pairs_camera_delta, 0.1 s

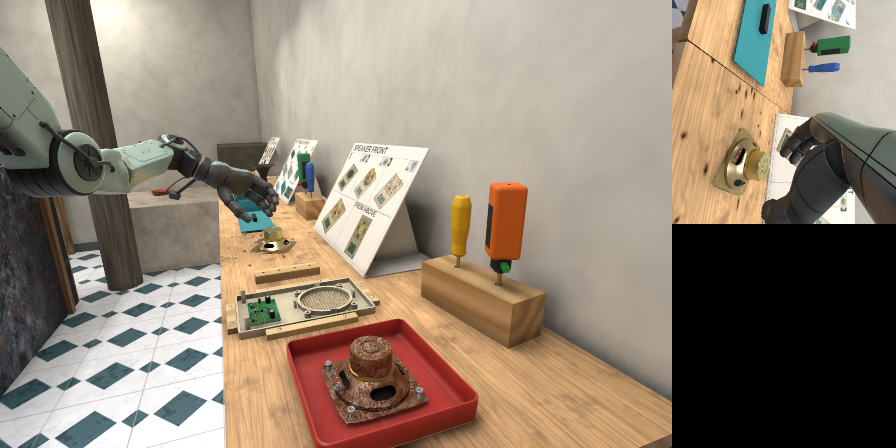R -208 -29 944, 67 72 -20, 50 -24 83, 67, tips 20 13 149, 27 99 150, 5 99 150, -16 100 146. Base. Camera 310, -4 -97 -26

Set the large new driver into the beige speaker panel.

position x=-3 y=+4 z=+26 rotation rx=+0.6 ry=-1.4 rz=+0.1 grip=-1 thumb thumb_x=+0 thumb_y=+0 thumb_z=+0 middle middle_x=+0 middle_y=+0 middle_z=+0 ring ring_x=+0 ring_y=-1 ring_z=+0 | base forward=+0 left=+0 turn_left=+0.0
